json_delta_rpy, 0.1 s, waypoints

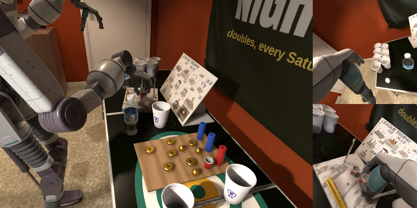R 559 161 81, 2 1 -100, 98 20 2, 22, tips 22 38 153, 34 80 155, 9 80 154. L 314 581 374, 2 2 -100, -87 -50 -3, 119, tips 21 14 152, 30 -130 154, 6 -130 154. Base. Camera 333 -846 624, 26 81 -52, 96 -28 5

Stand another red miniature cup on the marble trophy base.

{"right": {"position": {"x": -0.4, "y": -0.9, "z": -4.0}, "grip": 0.06, "thumb": {"thumb_x": 0.8, "thumb_y": 10.7, "thumb_z": -3.0}, "index": {"index_x": -0.2, "index_y": -5.3, "index_z": -2.0}, "middle": {"middle_x": -0.2, "middle_y": -4.3, "middle_z": -1.7}}, "left": {"position": {"x": 0.1, "y": -0.3, "z": 0.3}, "rotation": {"roll": -0.2, "pitch": -0.1, "yaw": -0.4}}, "base": {"forward": 0.1, "left": -0.1, "turn_left": 0.0}}
